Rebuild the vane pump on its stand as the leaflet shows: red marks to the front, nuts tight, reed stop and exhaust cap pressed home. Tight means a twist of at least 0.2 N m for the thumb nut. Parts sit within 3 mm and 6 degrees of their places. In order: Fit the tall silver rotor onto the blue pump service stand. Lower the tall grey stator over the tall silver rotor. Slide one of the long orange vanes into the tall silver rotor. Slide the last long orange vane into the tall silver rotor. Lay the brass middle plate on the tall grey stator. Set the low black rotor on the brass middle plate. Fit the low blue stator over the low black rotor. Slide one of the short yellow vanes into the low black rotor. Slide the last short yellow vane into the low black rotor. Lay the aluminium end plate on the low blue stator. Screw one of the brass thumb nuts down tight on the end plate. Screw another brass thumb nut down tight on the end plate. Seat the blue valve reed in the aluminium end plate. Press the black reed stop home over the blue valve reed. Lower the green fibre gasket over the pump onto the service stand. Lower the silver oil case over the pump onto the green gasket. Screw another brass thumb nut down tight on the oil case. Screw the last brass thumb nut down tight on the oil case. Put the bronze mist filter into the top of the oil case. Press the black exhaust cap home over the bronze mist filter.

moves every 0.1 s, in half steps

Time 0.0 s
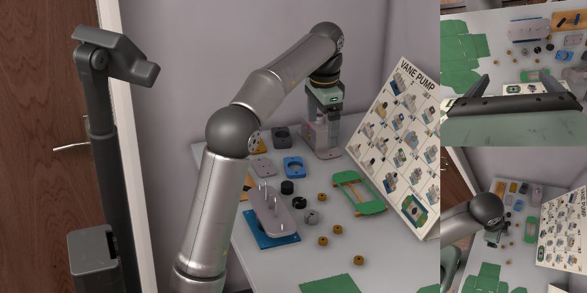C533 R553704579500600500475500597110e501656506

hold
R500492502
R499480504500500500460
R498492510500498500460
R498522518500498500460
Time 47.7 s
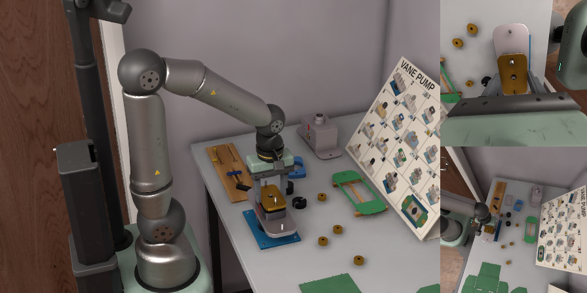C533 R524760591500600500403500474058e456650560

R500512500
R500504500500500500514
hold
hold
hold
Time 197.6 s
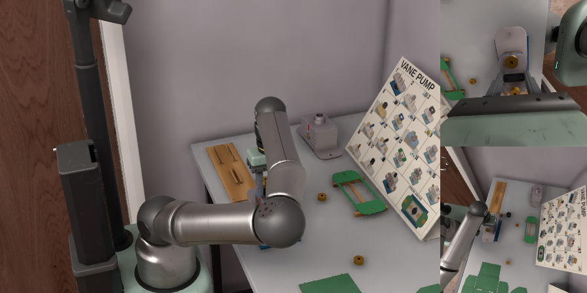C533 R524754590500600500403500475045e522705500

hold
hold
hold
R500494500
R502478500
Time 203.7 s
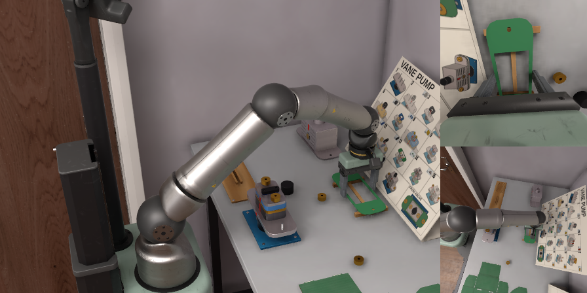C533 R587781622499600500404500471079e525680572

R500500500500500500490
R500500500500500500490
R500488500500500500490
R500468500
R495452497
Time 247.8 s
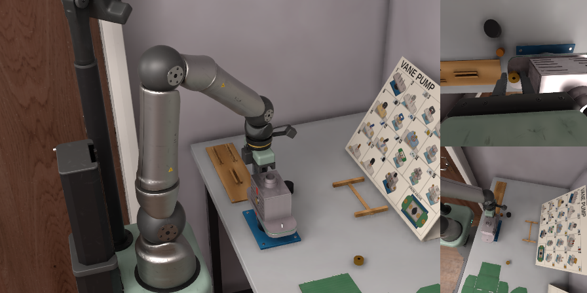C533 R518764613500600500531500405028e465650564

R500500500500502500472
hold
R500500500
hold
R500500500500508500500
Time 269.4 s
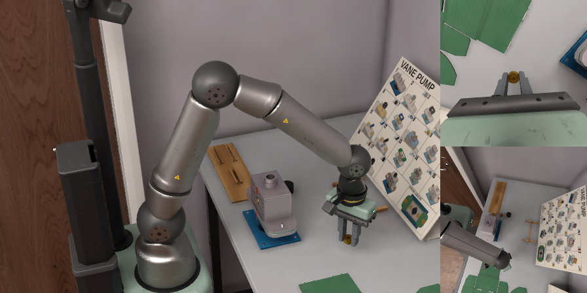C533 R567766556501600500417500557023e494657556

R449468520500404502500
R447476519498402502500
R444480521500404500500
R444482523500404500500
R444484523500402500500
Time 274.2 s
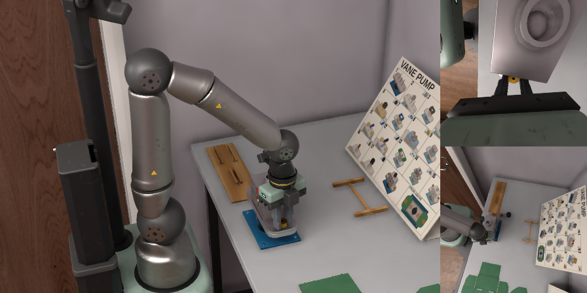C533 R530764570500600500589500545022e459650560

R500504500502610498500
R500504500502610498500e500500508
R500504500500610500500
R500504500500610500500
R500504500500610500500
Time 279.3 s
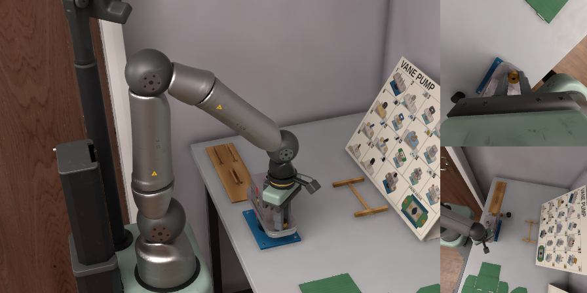C533 R530765570500600500435500424022e459650559

R500500500500608500500
R500500500500608500500
R500500500500610500500e496502509
R500500500500610500500
R500500500502610500500
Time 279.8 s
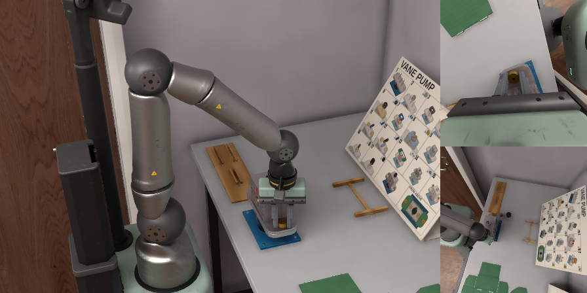C533 R530765570500600500402500518022e459650560

R500500500502608500500
R500500500500608500500
R500500500500608500500
R500500500500608500500
R500500500500610500500
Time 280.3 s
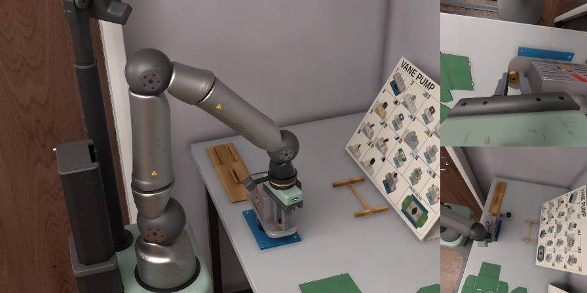C533 R530765570500600500465500594022e459650560

R500500500500610498500
R500500500500608498500
R500500500502608500500
R500500500502608500500
R500500500500608498500
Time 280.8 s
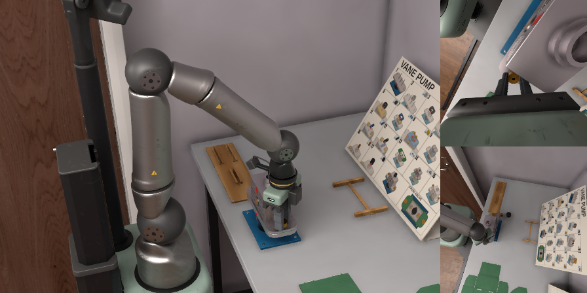C533 R530765570500600500564500577022e459650560

R500500500500610498500
R500500500500608500500
R500500500500608498500
R500500500500608498500
R500500500500610500500
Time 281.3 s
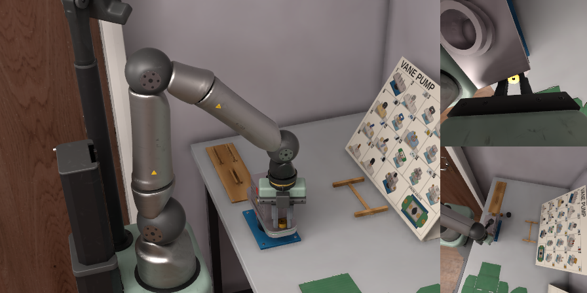C533 R530765570500600500599500484022e459650561

R500500500500608498500
R500500500500608498500
R500500500500584500500
R500500500500540500500
hold
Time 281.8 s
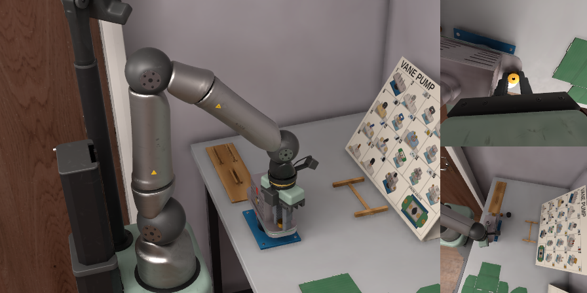C533 R530765570500600500557500418022e459650561

hold
R500500500500500500510
R500500500500500500506
hold
hold
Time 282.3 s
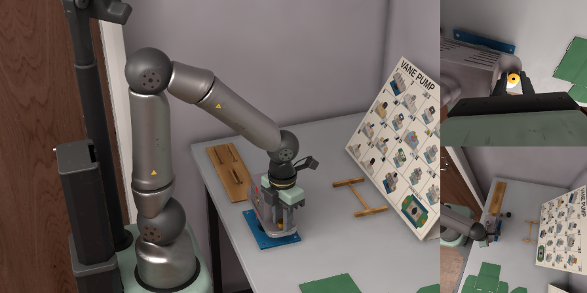C533 R530765570500600500557500418028e459650561

R500500500500492500500
R500500500500454500500
R500500500500412500500
R500500500500394500500
R500500500500392500500
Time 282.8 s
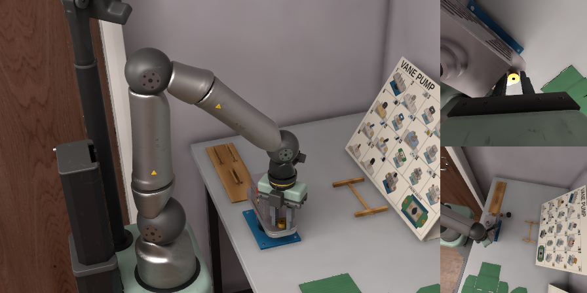C533 R530765570500600500592500460028e459650561

R500500500500392500500
R500500500500392500500
R500500500500392500500
R500500500500390500500
R500500500500390500500
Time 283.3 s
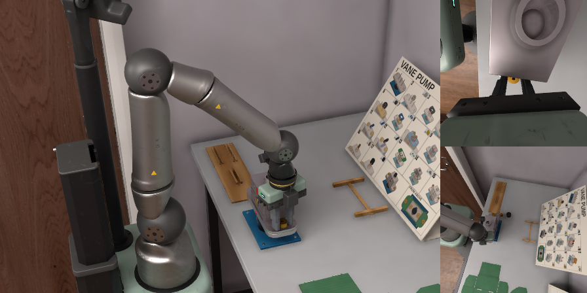C533 R530765570500600500580500559028e459650560

R500498500498392500500
R500498500498392500500
R500500500500392500500
R500500500500392502500
R500500500500392500500
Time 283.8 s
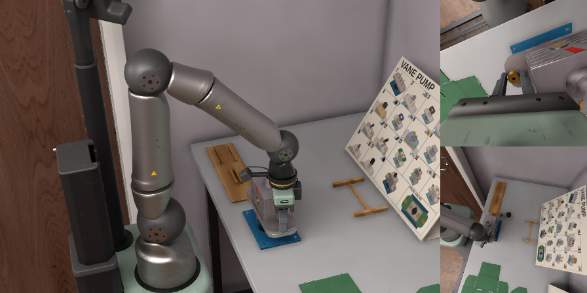C533 R529765570500600500489500599028e459650560

R500500500500392500500
R500500500498390500500
R500500500498390500500
R500500500500392500500
R500500500500392500500
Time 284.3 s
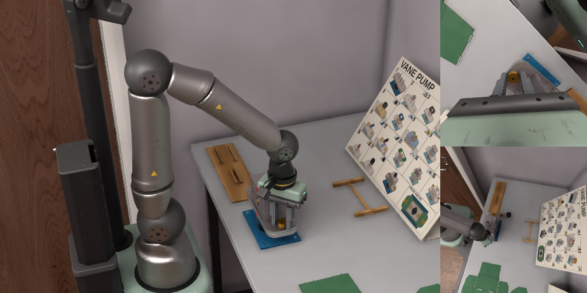C533 R529765570500600500409500541028e459650559

R500500500500392500500
R500500500500392500500
R500500500500392500500
R500500500498392500500
R500500500498390500500
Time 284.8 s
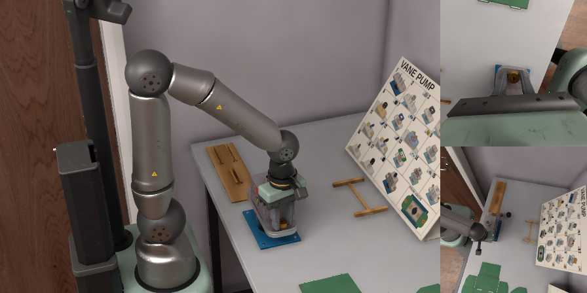C533 R529765570500600500418500442028e459650559

R500500500500390500500
R500500500500400500500
R500500500500438500500
R500500500500480500500
hold
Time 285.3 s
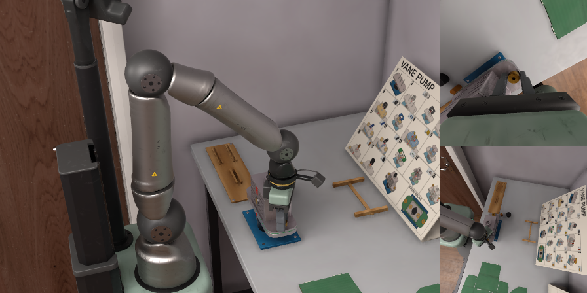C533 R530765570500600500475500403028e459650558

R500500500500500500500
R500500500500500500472
hold
hold
hold
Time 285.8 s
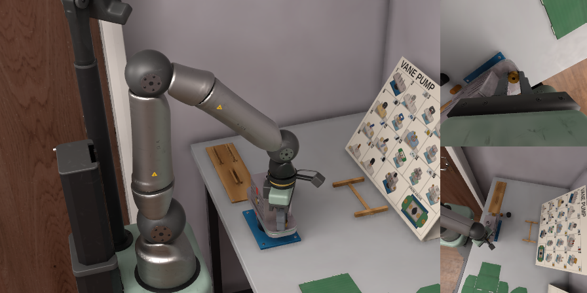C533 R529765570500600500475500403023e459650558

R500500500500526500500
R500500500500570500500e498498508
R500500500500598500500
R500500500500606498500
R500500500500608498500
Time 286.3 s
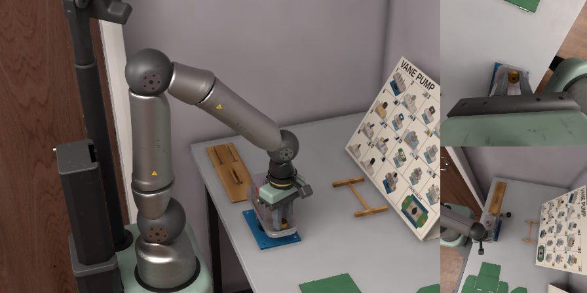C533 R530765570500600500415500448022e459650559

R500500500502610500500
R500500500502608500500
R500500500500608500500
R500500500500608500500
R500500500500610500500
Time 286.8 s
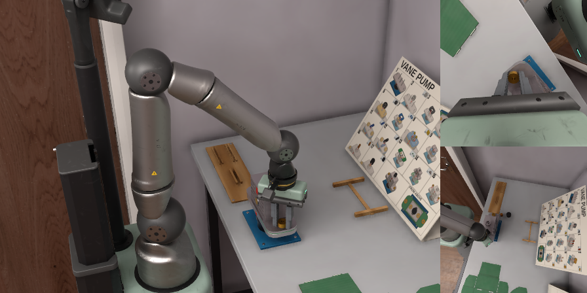C533 R530765570500600500412500547022e459650560

R500500500500610500500
R500500500500608500500
R500500500500608500500
R500500500500608500500
R500500500500608500500
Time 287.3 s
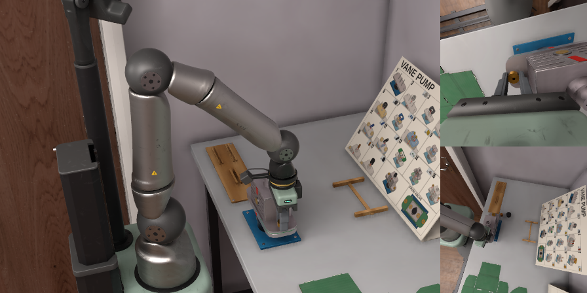C533 R530765570500600500496500600022e459650560

R500500500500608500500
R500500500500610500500
R500500500500610498500
R500500500500608498500
R500500500500608500500
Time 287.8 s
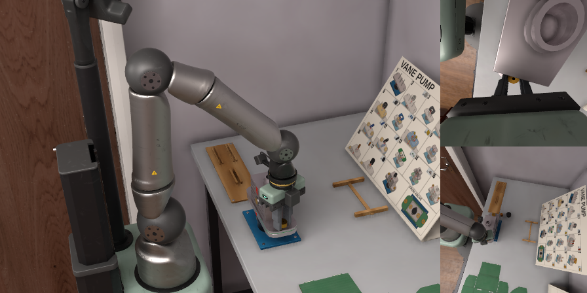C533 R530765570500600500584500554022e459650560

R500500500502608500500
R500500500500608498500
R500500500500610498500
R500500500500610500500
R500500500500608500500e496500509
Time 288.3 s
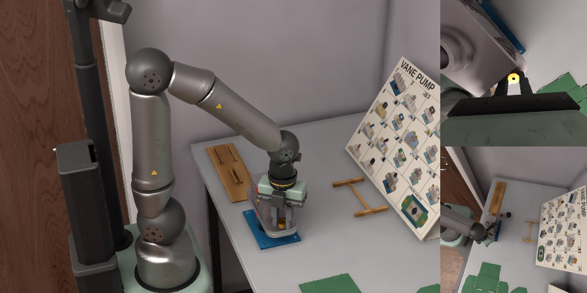C533 R530765570500600500589500454022e459650560

R500500500500608498500
R500500500500584498500
R500498500500540500500
hold
hold
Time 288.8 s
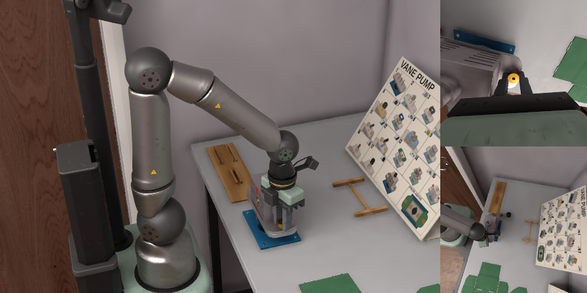C533 R530765570500600500557500418022e459650562

R500498500500498500510
R500498500500498500506
R500500500500500500500
hold
R500500500500492500500
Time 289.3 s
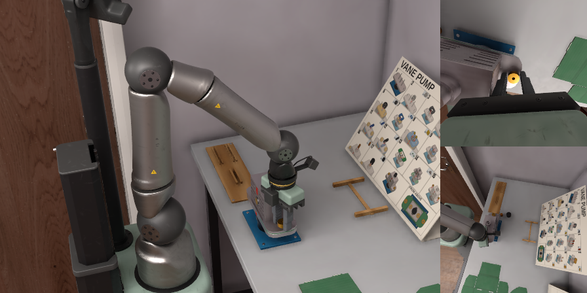C533 R530765570500600500558500418028e459650562

R500500500500454500500
R500500500500412500500
R500500500500394500500
R500500500500392500500
R500500500500392500500
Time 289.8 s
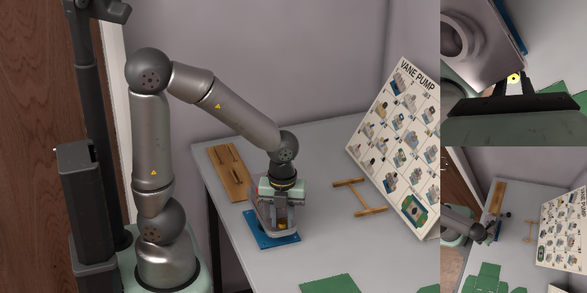C533 R530765570500600500600500490028e459650561

R500500500500392500500
R500500500498392500500
R500500500498392500500
R498500500500390500500
R500500500500390500500
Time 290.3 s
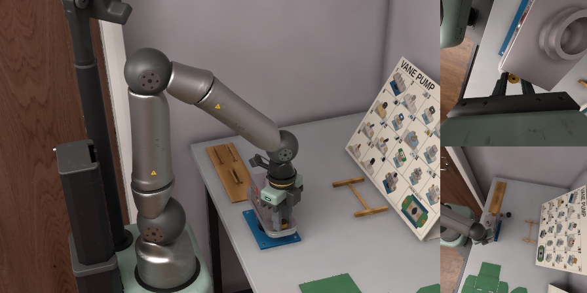C533 R529765570501600500558499581028e459650561

R500500500500392500500
R500500500498392502500
R500500500498392500500
R500500500500392500500
R500498500500392500500
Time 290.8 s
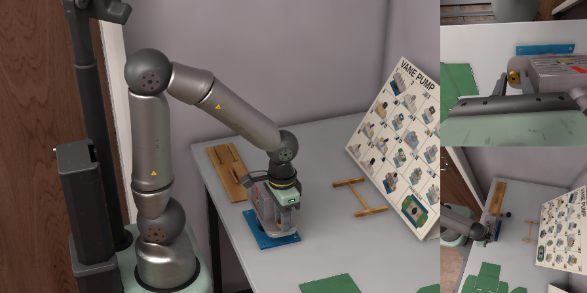C533 R529765570500600500460500591028e459650560

R500500500500390500500
R500500500500392500500
R500500500498392500500
R500500500498390500500
R500500500500392500500
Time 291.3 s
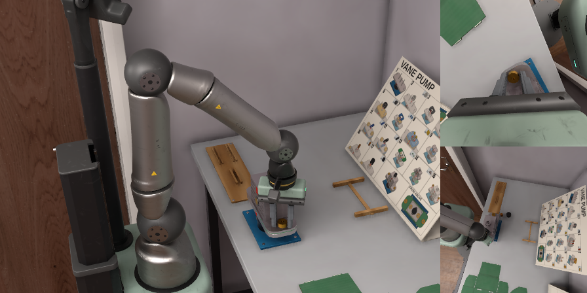C533 R529765570500600500401500511028e459650559

R500500500500392500500
R500500500500392500500
R500500500500392500500
R500500500498392500500
R500498500498392500500
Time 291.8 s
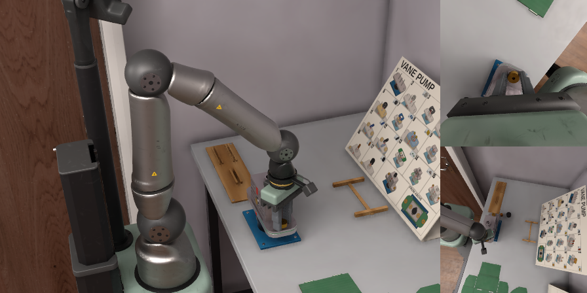C533 R529765570500600500440500420028e459650559

R500498500500398500500
R500500498500436500500
hold
hold
hold
R500500500500500500472
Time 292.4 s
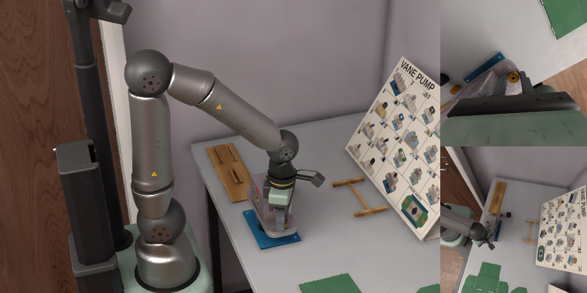C533 R529765570500600500475500403028e459650558

hold
R500500500
hold
R500500500500526500500
R500500500500570500500
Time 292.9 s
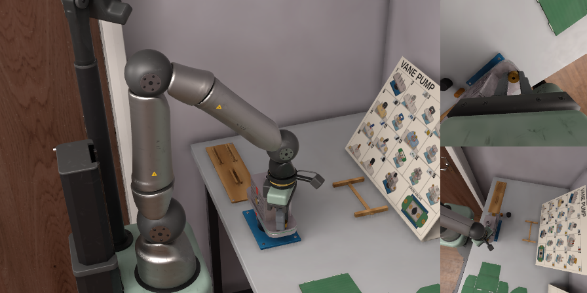C533 R529765570500600500460500408023e459650559

R500500500500598500500
R500500500502606500500
R500500500502608500500
R500500500500610500500
R500500500500610500500
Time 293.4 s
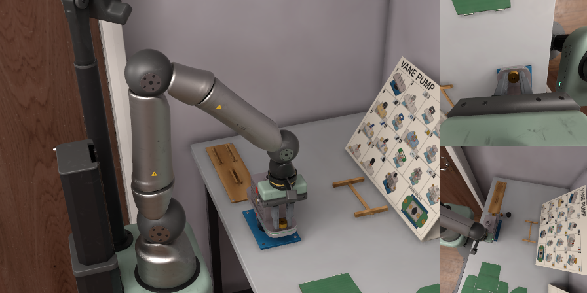C533 R530765570500600500401500487023e459650559

R500500500500608500500
R500500500500608500500
R500500500500608500500
R500500500500610500500e498500510
R500500500500610500500
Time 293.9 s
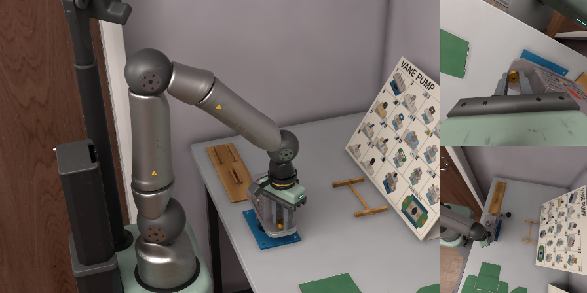C533 R530765570500600500439500579023e459650560

R500500500500608500500
R500500500500608500500
R500500500500608500500
R500500500500608500500
R500500500500608500500
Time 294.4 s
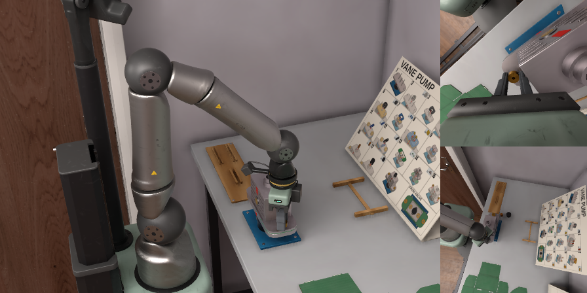C533 R530765570500600500537500593023e459650560

R500500500500608500500
R500500500500610500500
R500500500500610500500
R500500500500608498500
R500500500500608498500
